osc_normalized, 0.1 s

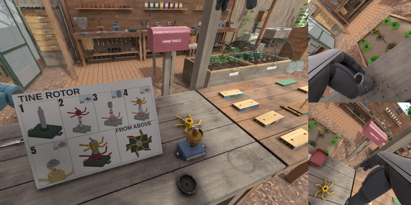R 530 -205 477, 0 0 -100, 100 0 0, 96, tips 15 -12 123, 21 106 124, 4 106 125. L 689 501 41, 0 0 -100, -92 -39 0, 23, tips 15 -28 124, 21 -65 125, 4 -67 125. Base. Head -4 35. Camera 180 -5 460, 82 -5 -57, -6 -100 0

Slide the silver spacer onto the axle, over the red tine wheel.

[0.000, 0.000, 0.000, 0.000, 0.000, 0.000, -1.00, 0.000, 0.000, 0.000, 0.000, 0.000, 0.000, 0.000, 0.000, 0.000, -0.030, -0.004, 0.088, 0.000, 0.000, 0.015, 0.83, 0.000, 0.025, 0.006, 0.000, -0.018, 0.006, -0.001, -0.006, 0.000, 0.000, 0.000, 0.000, 0.000, 0.000]
